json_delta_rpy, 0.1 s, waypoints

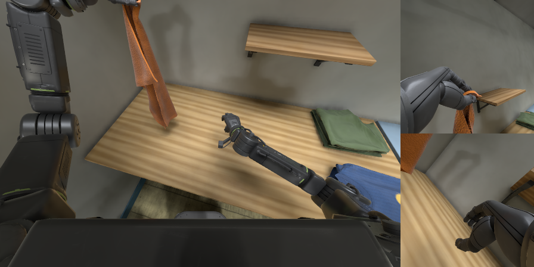R 529 -118 136, 49 7 -87, 86 13 50, 36, tips 13 15 104, 18 64 105, 3 64 105, -10 64 102, -23 66 92. L 589 166 560, 5 -87 -50, -66 35 -67, 0, tips 16 -33 104, 19 -43 106, 2 -40 106, -11 -39 102, -23 -40 92. Base. Head 0 55. Camera 126 1 642, 57 0 -82, 0 -100 0

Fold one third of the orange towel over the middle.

{"right": {"position": {"x": -0.1, "y": -0.3, "z": 0.0}, "thumb": {"thumb_x": -0.3, "thumb_y": -0.2, "thumb_z": 0.8}, "index": {"index_x": 0.0, "index_y": -0.1, "index_z": 0.0}, "middle": {"middle_x": 0.0, "middle_y": -0.1, "middle_z": 0.0}, "ring": {"ring_x": 0.0, "ring_y": 0.1, "ring_z": 0.0}, "little": {"little_x": 0.1, "little_y": 0.1, "little_z": 0.0}}, "left": {"position": {"x": 0.9, "y": 0.6, "z": 0.8}, "rotation": {"roll": 0.3, "pitch": 0.2, "yaw": 0.3}, "thumb": {"thumb_x": 1.2, "thumb_y": -29.4, "thumb_z": -15.8}, "index": {"index_x": -2.5, "index_y": 17.1, "index_z": -8.1}, "middle": {"middle_x": 2.9, "middle_y": 9.0, "middle_z": -5.4}, "ring": {"ring_x": 0.0, "ring_y": 0.1, "ring_z": 0.0}, "little": {"little_x": 0.1, "little_y": 0.0, "little_z": 0.0}}, "base": {"forward": 0.0, "left": 0.8, "turn_left": 0.0}}
